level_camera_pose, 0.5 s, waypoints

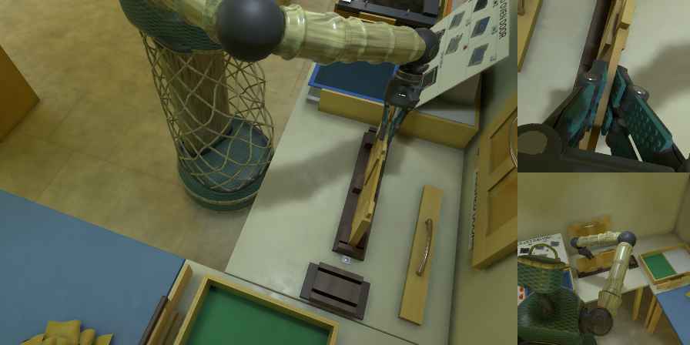R 350 789 622, -15 89 -42, -94 0 35, 7. Camera 1003, 0 85 53, 100 0 0
R587697406485589458406500535007

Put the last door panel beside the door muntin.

R587700406485590458406501534000
